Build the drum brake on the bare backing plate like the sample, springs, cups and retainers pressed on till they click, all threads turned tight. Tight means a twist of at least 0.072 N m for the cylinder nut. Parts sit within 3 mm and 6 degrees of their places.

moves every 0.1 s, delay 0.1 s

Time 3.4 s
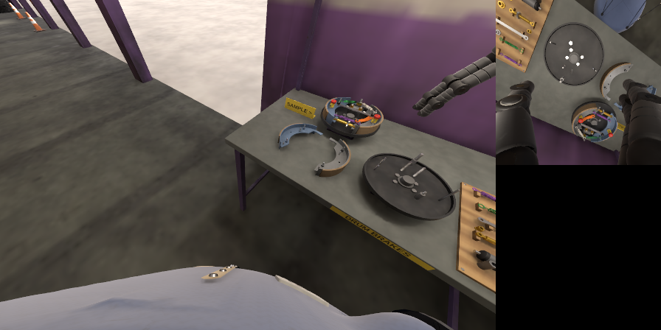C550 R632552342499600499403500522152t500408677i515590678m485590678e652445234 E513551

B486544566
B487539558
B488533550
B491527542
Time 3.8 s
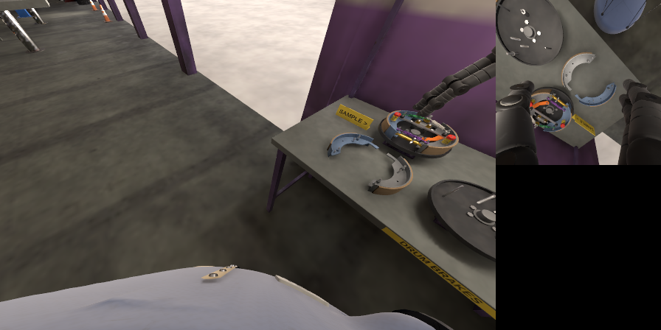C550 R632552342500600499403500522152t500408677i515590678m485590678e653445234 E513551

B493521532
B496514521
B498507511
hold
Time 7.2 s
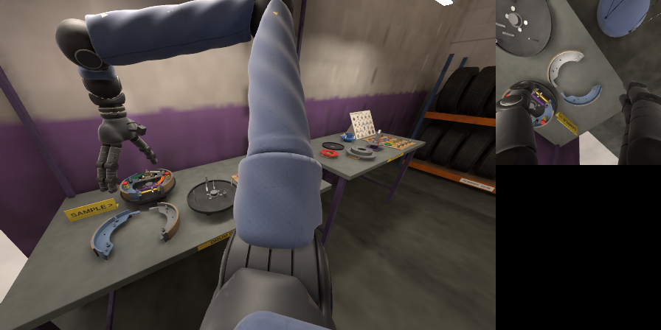C526 R408562374500600499479499402152t500408677i515590678m485590678e517459386 E424527

R548504537501495499500
R550504537501494499500e546518507
R550505537501493499500e544497487
R549504537501493499500e540481471
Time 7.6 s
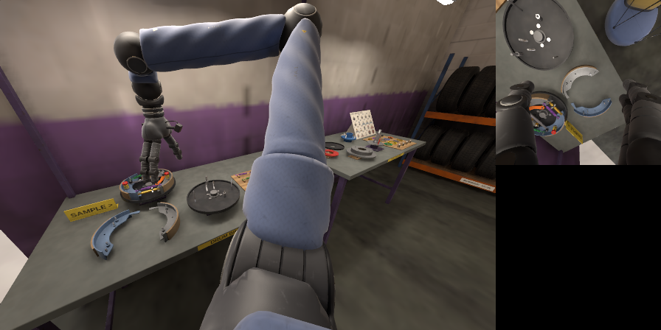C526 R428565390500600498488498401152t500408677i515590678m485590678e538465387 E424527

R549502536502493499500e537488476
R551503538502493499500e537502487
R551505540501492499500e535507491
R552505540501492499500e532506490
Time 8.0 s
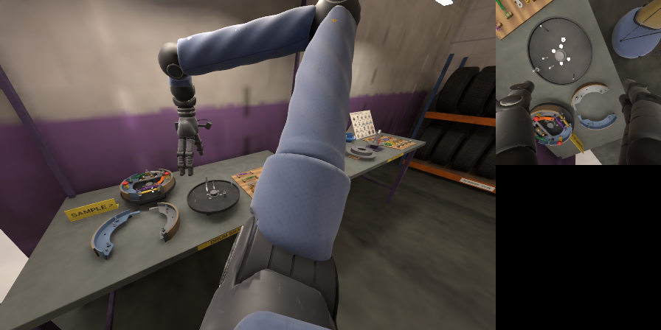C526 R446567405500600499498499400152t500408677i515590678m485590678e551462381 E424527

R551504539502492499500e528504488
R550503538502492499500e525502487
R551503538501492499500e521501488
R551504539501491499500
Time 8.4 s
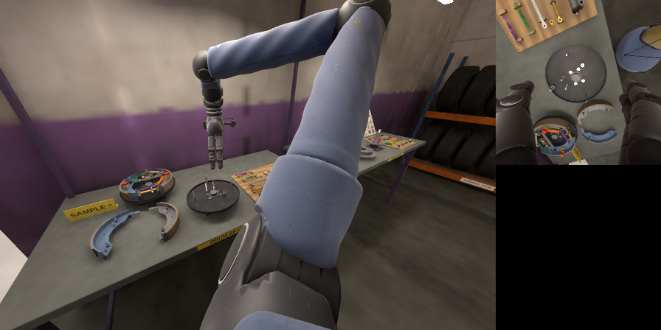C526 R470570424499600498512499401152t500408677i515590678m485590678e567465374 E424527

R551504539502491499500
R551504539502492499500
R551503539502492499500
R551503539501492499500
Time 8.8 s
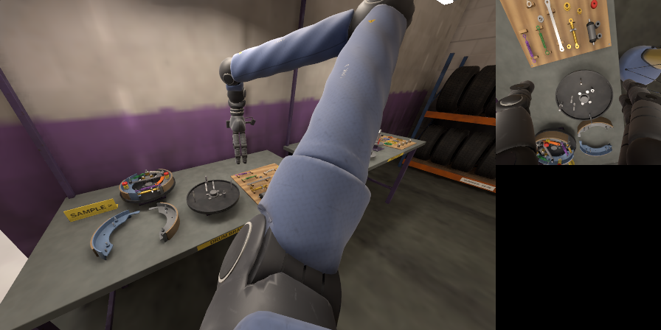C526 R488573439499600499523499403152t500408677i515590678m485590678e572465370 E424527

R551503539501492499500
R551504539502492499500e503506504
R551504539502493499500e503509507
R551504540501493499500e498508509
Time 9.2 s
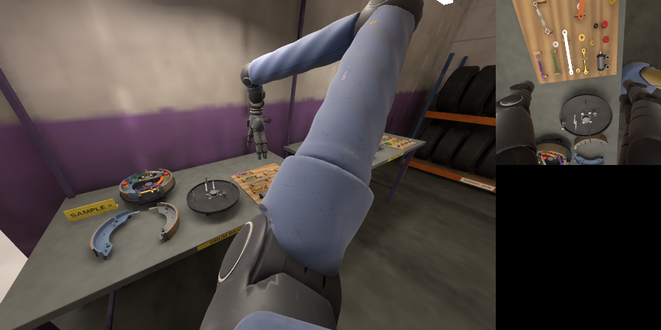C526 R513576459499600499536500407152t500408677i515590678m485590678e576466369 E424527

R550503539501493498500e493505511
R550503539502494498500e490505513
R548503537502495499500
R545503535501495499500
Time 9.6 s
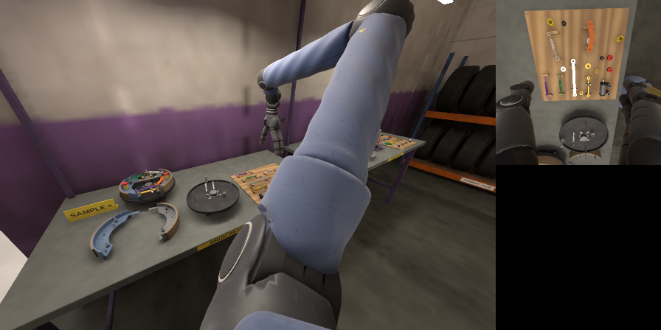C526 R534578475499600499545500411152t500408677i515590678m485590678e574468372 E424527

R539504530501496499500
R531506524
R521509516502499499500
R510511508501499499500
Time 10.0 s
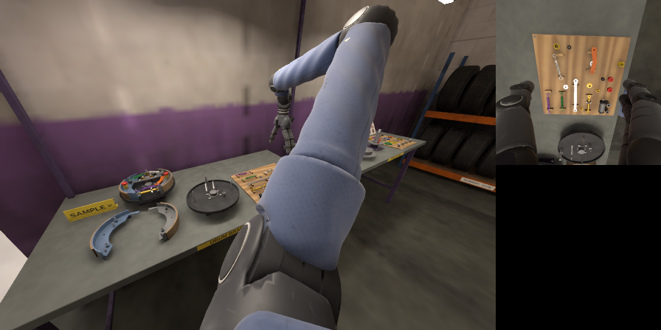C526 R547581486499600499548500412152t500408677i515590678m485590678e571470376 E424527

R503507502
hold
R500498499
hold
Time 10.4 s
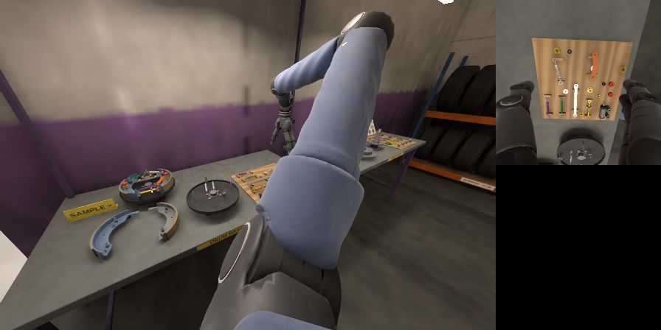C526 R548584487500600500549500413152t500408677i515590678m485590678e571472378 E424527

hold
hold
R499498499
R498497498
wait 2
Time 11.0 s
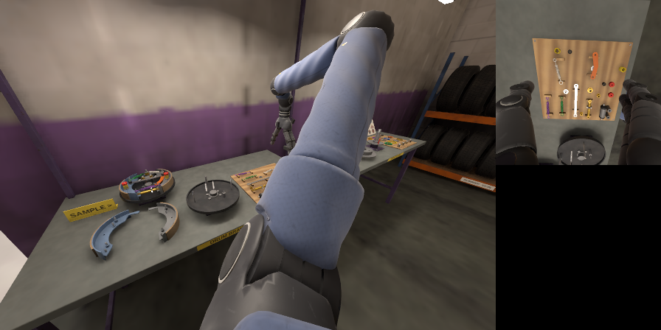C526 R548584487500600500549500413152t500408677i515590678m485590678e571472377 E424527

hold
R497503492t500507500i500494500m500494500
R493507485t500512500i500488500m500488500
R490511477t500511500i500489500m500489500
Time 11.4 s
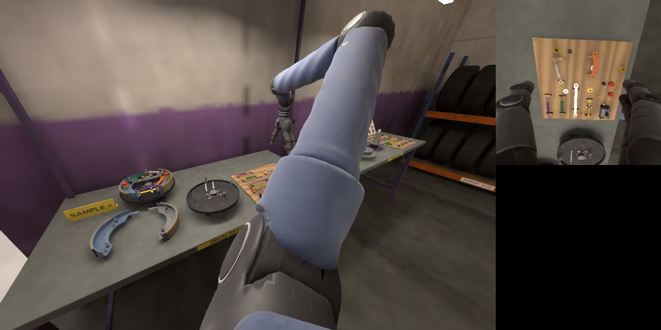C526 R547585485500600500549500413151t500413677i515586679m485586679e573472376 E424527

R488515472500501500500t500509499i500490499m500490499
R485520466500502500500t500507499i500489499m500489499
R482522461500503501500t500506500i500489500m500489500
R480525457500503501500t500506500i500488500m500488500e525514492
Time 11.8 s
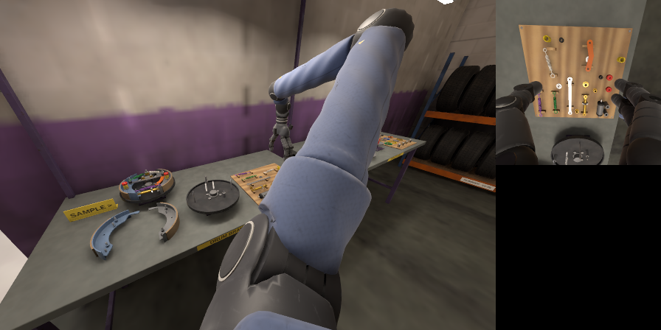C526 R542593473500600500547500412123t500425676i515571678m485571678e582474370 E424527

R479527454499503501500t500507500i500488500m500488500e523516494
R479527454499503501500t500508500i500488500m500488500e519515496
R479527454499503500500t500508500i500488500m500488500e516514497
R481524458499503500500t500509500i500488500m500488500
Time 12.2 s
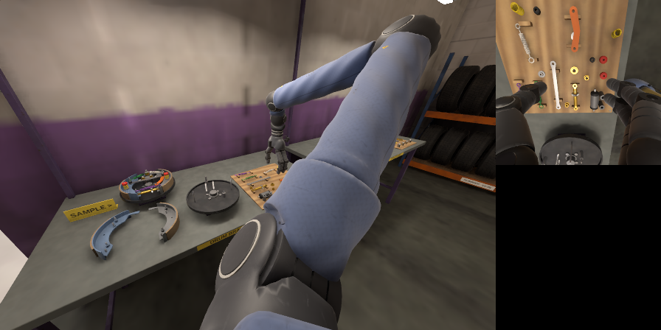C526 R533605454500600501543501410100t500434677i515556678m485556678e592479366 E424527

R482522461499503501500t500509500i500488500m500488500
R486521469t500509500i500488500m500488500
R489520476t500509500i500495500m500495500
R493517486500501500500t500510500i500495500m500495500
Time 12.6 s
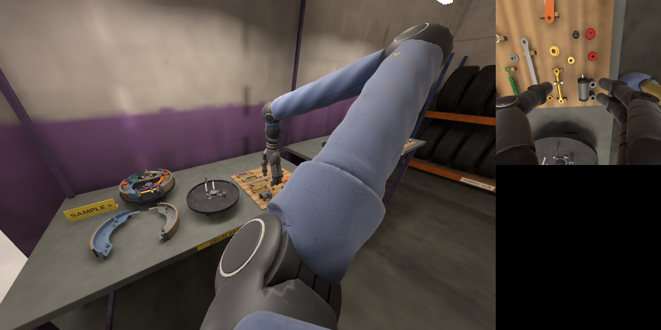C526 R526615439499600500540500408075t500445677i515542678m485542678e596483366 E424527

R496514492t500512500i500496500m500496500
R498507496t500512500
R499501499t500504499i500495499m500495499
Rt500516496i500485497m500485497
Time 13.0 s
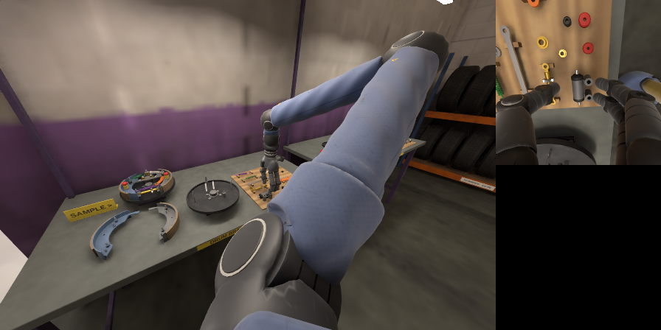C526 R525621436500600500539500408059t500457677i515538678m485538678e596484366 E424527

Rt500504500i500497500m500497500
R500500499t500516497i500491498m500491498
R499508498500499500500t500495502i500508502m500508502
R499516497i500507501m500507501
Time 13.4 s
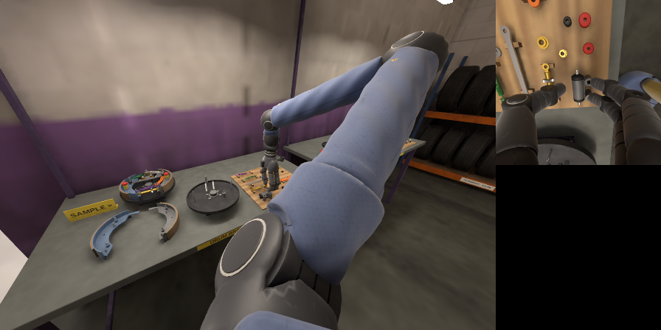C526 R525621436499600500539500408040t500468675i515530677m485530677e596484367 E424527

R499520497500499500500
R500518498
R500514499e500513510
R500511499
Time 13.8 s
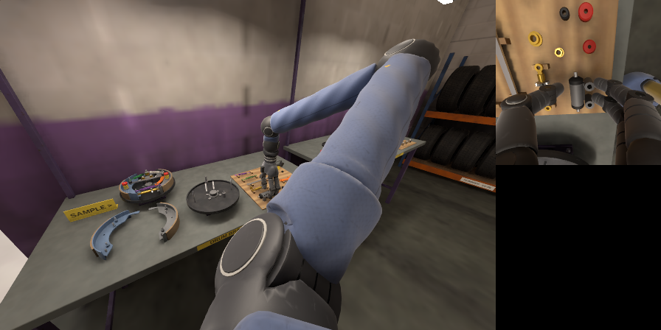C526 R525629435499600500540500408052t500462677i515536678m485536678e596488370 E424527

R499507499
R499503499
R499501499
hold
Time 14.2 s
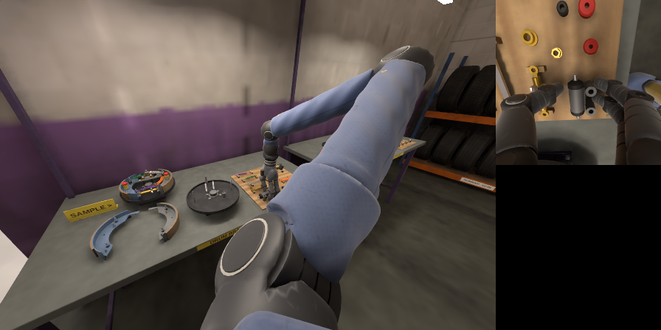C526 R525633435499600500540500408052t500462677i515537678m485537678e596490371 E424527

hold
hold
Rt500505500i500495500m500495500
hold
Rt500505500
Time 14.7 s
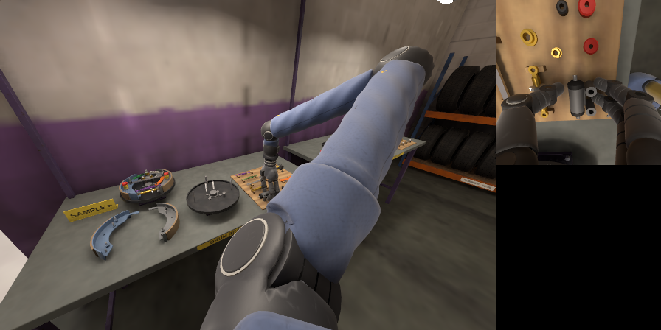C526 R525633435499600500540500408046t500465677i515534678m485533678e596490371 E424527

Rt500505500i500502500m500496500
Rt500505500m500496500
Rt500501500i500502500m500496500
Rt500499500m500496500
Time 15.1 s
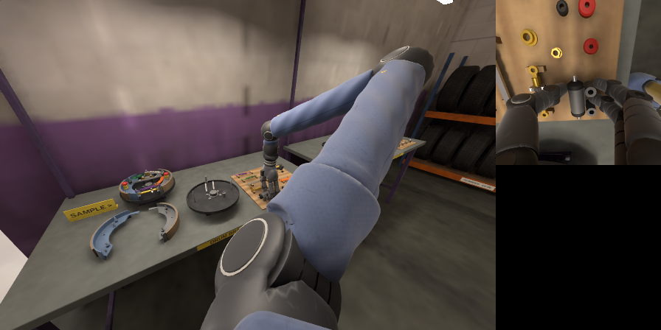C526 R525633436499600500540500408040t500470677i515536678m485529678e596490371 E424527

Rm500496500
Rm500496500
Rm500496500
Rt500501500m500501500
Rt500512497i500491499m500493498
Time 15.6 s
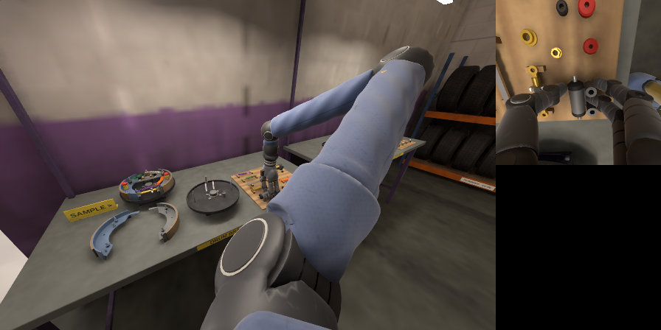C526 R525633435499600500540500408040t500468677i515536678m485525678e596490371 E424527

Rt500523492i500482496m500484495
Rt500525490i500480494m500480493
Rt500519493i500484496m500485495
Rt500520493i500482496m500484495
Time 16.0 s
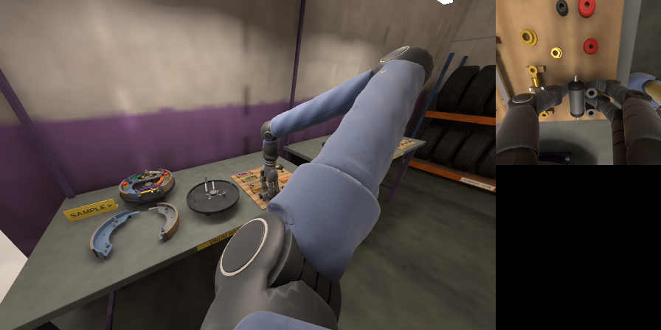C526 R525633435499600500540500408032t500474675i515533677m485523677e596490371 E424527

Rt500521492i500482495m500483494
hold
hold
R500489499
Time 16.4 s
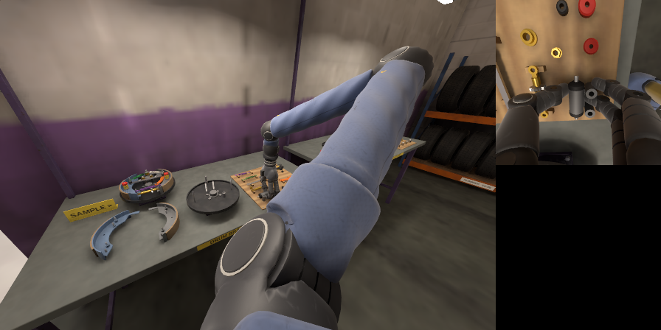C526 R525633435499600500540500408031t500473676i515532677m485522677e596490371 E424527

R499480499
R494471499t500522491i500482495m500483494
R485465500t500521492i500483495m500484494
R473464501t500524491i500481495m500482494
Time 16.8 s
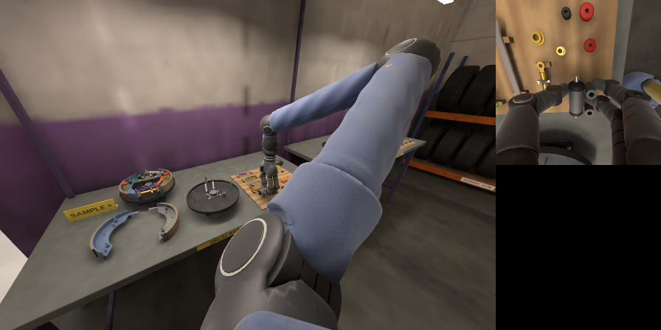C526 R523624435499600500540501408031t500474675i515532677m485522677e596487369 E424527

R461467502t500527489i500478494m500479492
R453468503t500528488i500477493m500478491e479500520
R450467503
R448470502
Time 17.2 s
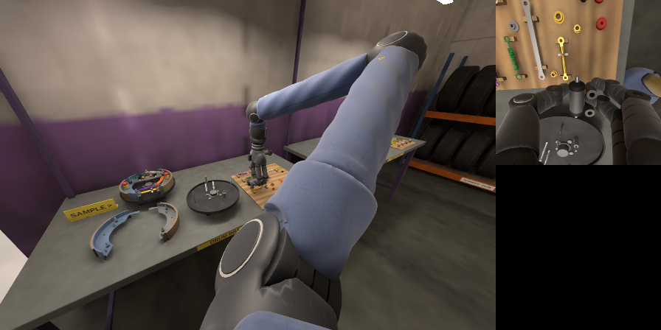C526 R507610437500600500540501408029t500475675i515532677m485522677e590483372 E424527

R446474502
R443481502
R442487503
R442494503
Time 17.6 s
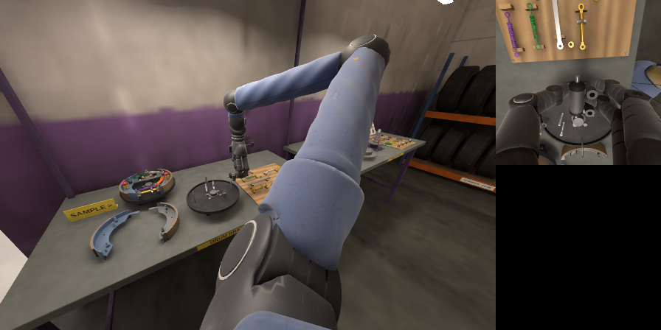C526 R480600438500600500540500408029t500475675i515531677m485522678e572484386 E424527

R442497503
R446498502
R450498501
R459502501
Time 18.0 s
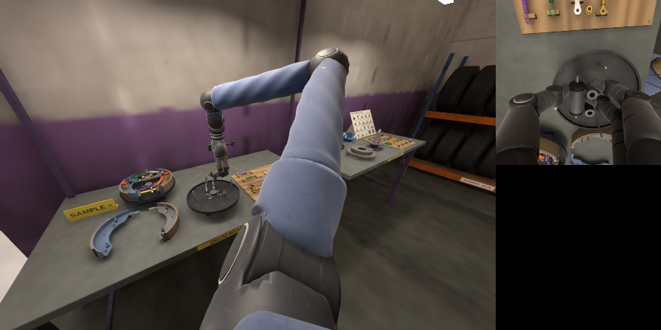C526 R460600439501600500540500408029t500475675i515531677m485522678e559488395 E424527

R469507500
R482510500e484508510
R493511499e489497502
R499505499e495494499
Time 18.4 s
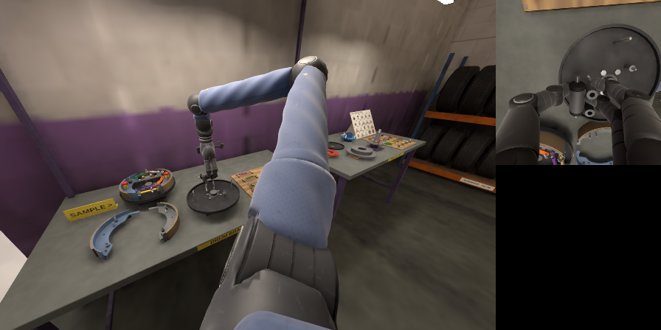C526 R448605440500600500540500408029t500475675i515531677m485522678e548492402 E424527

R501499498e499499500
R501497498e500502501
Re500503502
hold
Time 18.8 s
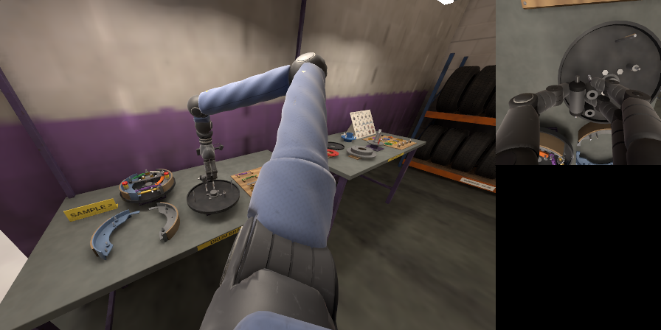C526 R447606440500600500540500408029t500475675i515531677m485522678e546490402 E424527

hold
R501497499500500501500
R501497499499500502500
R502497499499499502500
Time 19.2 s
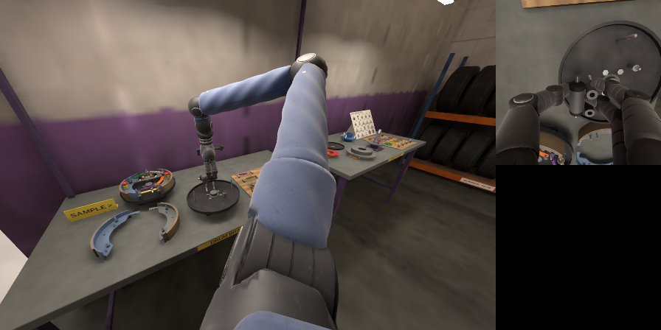C526 R448606440499600500540500408029t500475675i515531677m485522678e547490402 E424527

R502498498499498502500
R502498498499498501500
R502498499499498501500
R501497499499498502500
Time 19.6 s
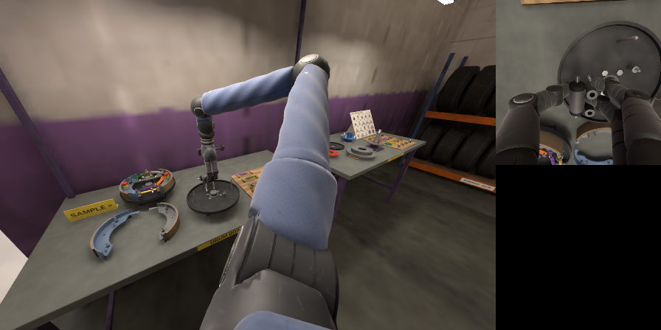C526 R448607440497600498543499410029t500475675i515531677m485522678e549491402 E424527

R502497498499498502500
R502497498499499502500t500526489m500477490
R502497499499499502500
R502497499499498502500
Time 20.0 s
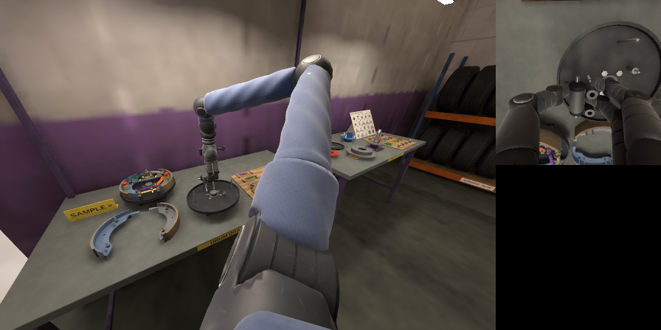C526 R448607440495600497544499410029t500475675i515531677m485522677e551491401 E424527

R502497499499498502500
R502498499499498502500
R502498499499498502500
R502498498499498501500
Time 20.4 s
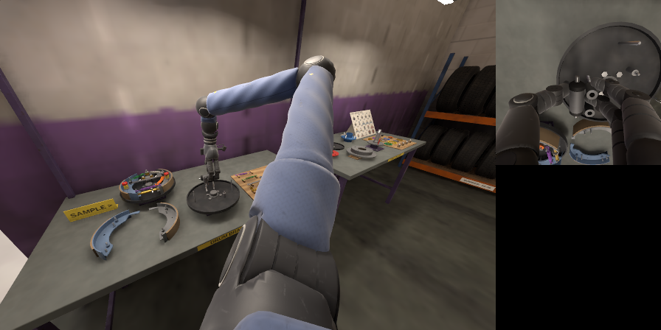C526 R449607440492600495548499412029t500475675i515531677m485522677e553492401 E424527

R501499498499499501500
R501501499
R501502499
R501503499
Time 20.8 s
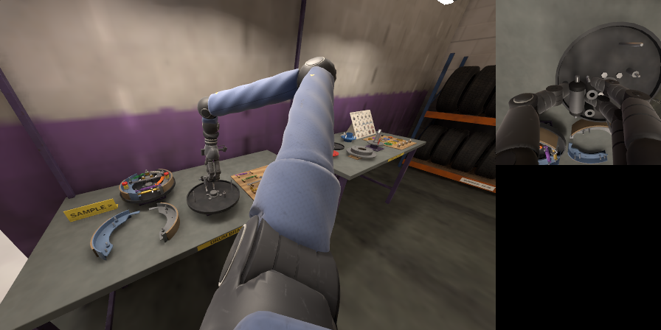C526 R449608440491599494548499412029t500475675i515531677m485522677e554493401 E424527

R500503498
R500504499
R501503499
R501503499
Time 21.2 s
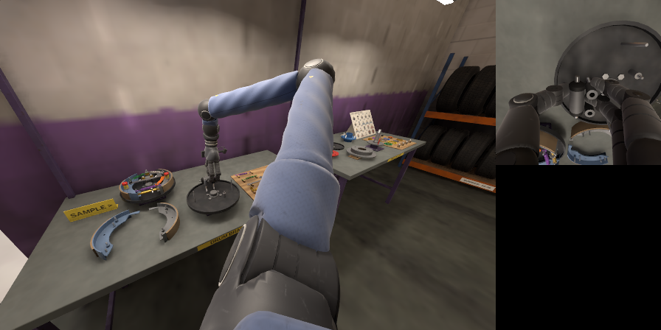C526 R449611440492599493549498413029t500475675i515531677m485522677e553494402 E424527

R501503499
R500503499
R500502499
R501502499
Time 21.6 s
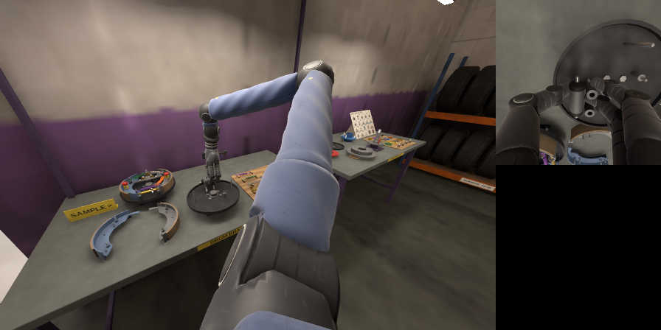C526 R449613440491599493549498413029t500475675i515531677m485522677e553495402 E424527

R501502499
R501503499
R501503499
R501503499
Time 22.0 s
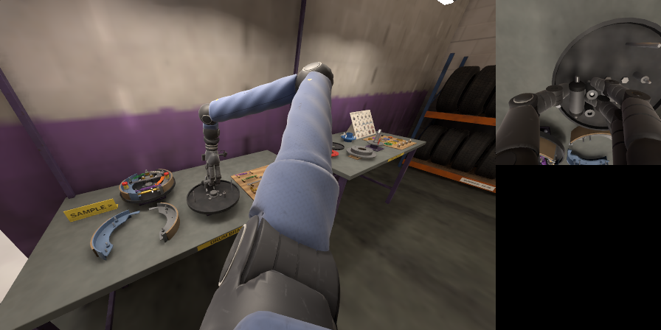C526 R449615440491599494549499413029t500475675i515531677m485522677e553496403 E424527

R501503499
R501503499
R501503499
R501503499
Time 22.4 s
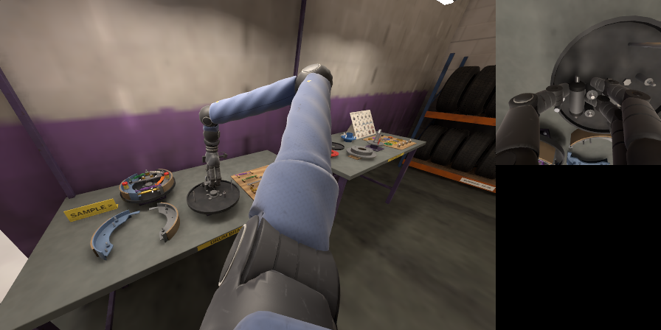C526 R449618440492599494548499412029t500475675i515530677m485522677e553497403 E424527

R501503499
R501503499
R501503499
R501503499
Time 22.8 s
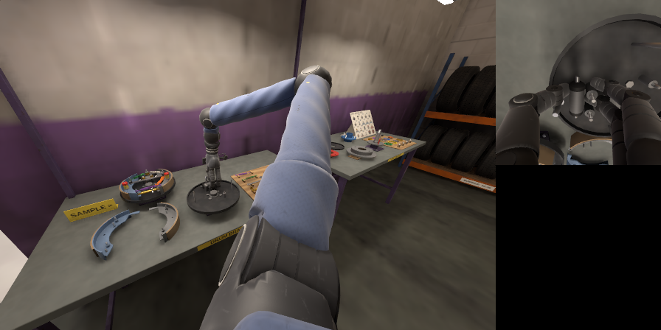C526 R449620440491599494548499412029t500475675i515530677m485522677e553498404 E424527

R501497499
R500497499
hold
hold
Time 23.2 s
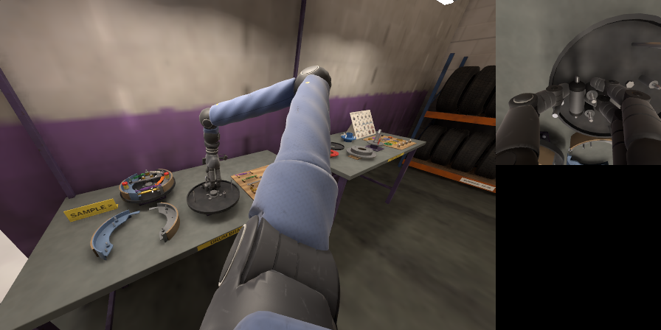C526 R449620440492599494548498412029t500475675i515530677m485522677e553498404 E424527

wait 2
R500498499t500520493i500485496m500482493
Rt500507498i500495499m500494498
Rt500499500i500501500m500501500
Rt500498500i500502500m500502500
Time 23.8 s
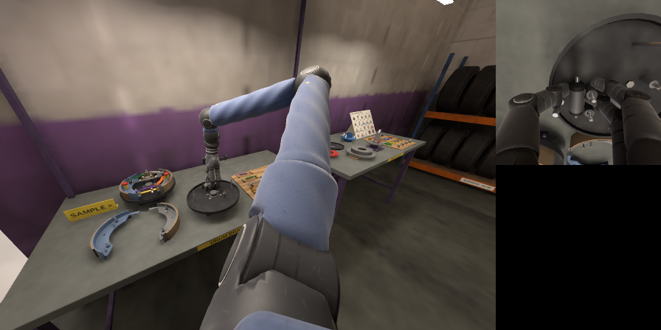C526 R449620440492599494548499413031t500474676i515532677m485523678e552498404 E424527

Rt500497500i500502500m500503500
Rt500497500i500502500
hold
Rm500502500
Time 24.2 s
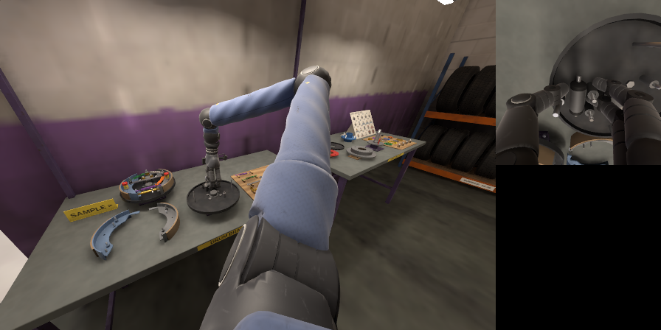C526 R449620440492599494549499413037t500470676i515535677m485525678e553498404 E424527

R501497498
R501489498m500502499
R501479499
R500470499i500498500
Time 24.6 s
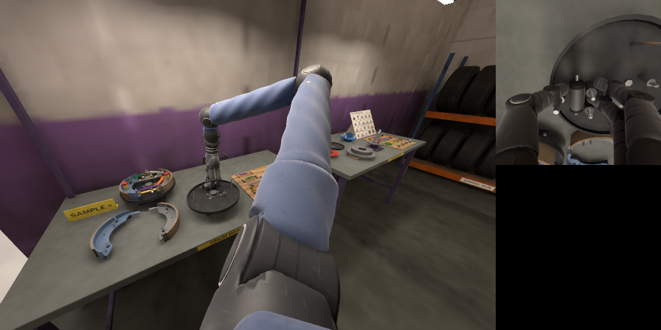C526 R449616439491599494548499412039t500470676i515536677m485527677e553496403 E424527

R500466499
R501469499t500499500m500504501
R501476499t500498500i500498500
R501486499t500497501i500497501m500504501
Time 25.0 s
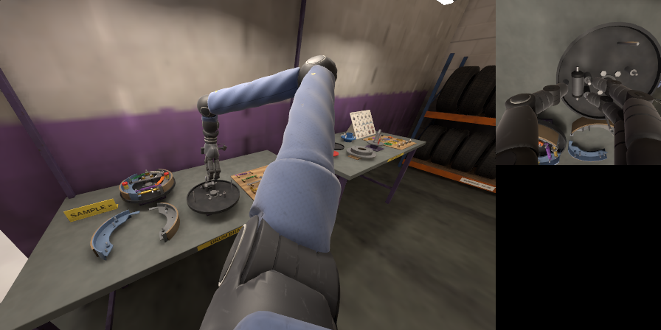C526 R449603440491599494548499412040t500469676i515534677m485530678e554491400 E424527

R500494499
hold
hold
R501498498
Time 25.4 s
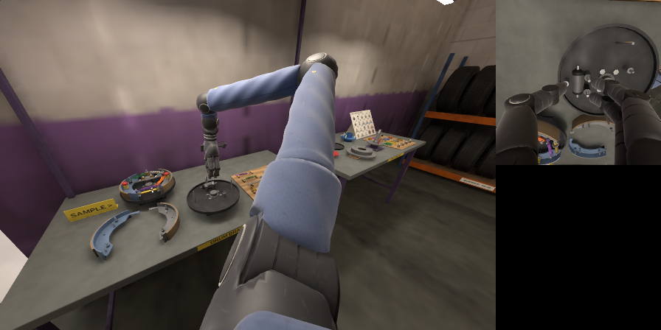C526 R449602440491599494548499412042t500467677i515532678m485531678e554490399 E424527

hold
R502498498
R503498498
hold
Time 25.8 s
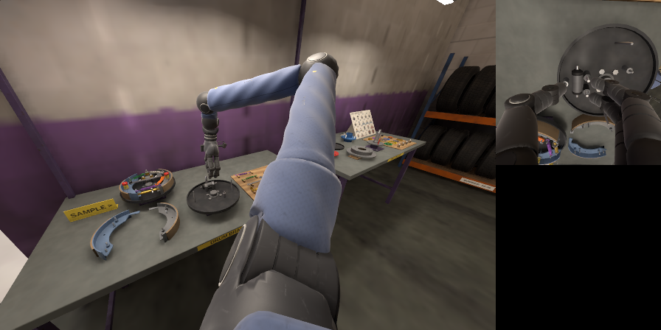C526 R449602440491599494548499412042t500467677i515532678m485531678e554490399 E424527

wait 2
Rt500496501i500504501m500504501
Rt500481505i500519504m500519504
Rt500464505i500537504m500534504
Rt500452500i500549499m500548500
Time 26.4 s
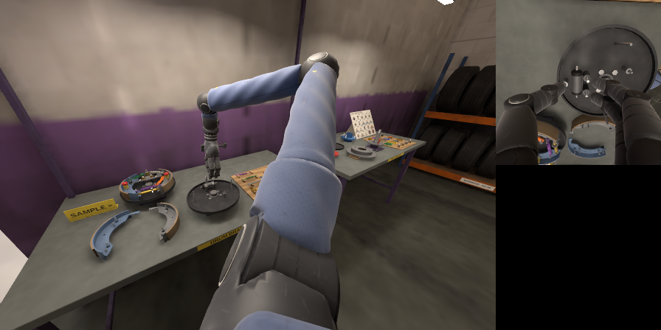C526 R449602439491599494548499412066t500455680i515543681m485543681e554490399 E424527

Rt500459494m500536497
Rt500476494i500523495m500525495
hold
Rt500497499
